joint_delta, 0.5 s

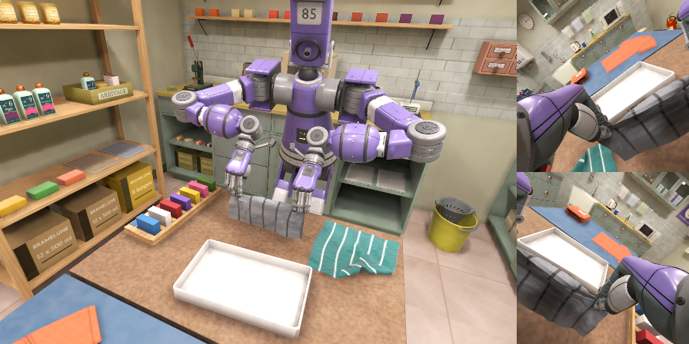R joints 97 48 -95 136 27 -86 91, 437 -98 957, 13 1 -99, 99 3 13, 0, tips 15 36 126, 21 50 126, 4 51 126, -13 47 122. L joints 103 46 -101 137 28 -87 98, 435 103 956, 13 0 -99, -99 -3 -13, 0, tips 15 -37 126, 22 -50 125, 4 -50 126, -13 -47 122. Torso joints 460. Base. Camera 1142 256 1449, -82 -33 -46, -40 92 4

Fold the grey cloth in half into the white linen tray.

R483450489316370649472500t501511497i499494498m500497499r500500500 L477475480350359585507501t500489496i499507498m500503499r500500500
